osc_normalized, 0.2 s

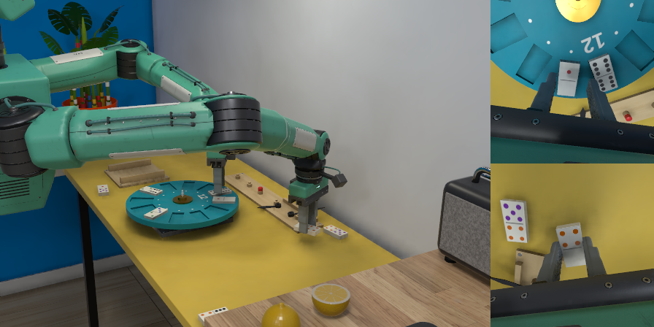R 704 -287 803, 0 1 -100, -90 -44 -1, 29. L 582 -47 848, 1 1 -100, 56 83 1, 42. Base. Camera -94 -1458 1461, 44 83 -33, 88 -47 0

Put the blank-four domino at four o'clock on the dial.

[-0.179, 0.128, 0.130, 0.000, 0.004, 0.421, 0.71, -0.153, 0.201, 0.115, 0.000, -0.002, -0.184, 0.24, 0.000, 0.000, 0.000]
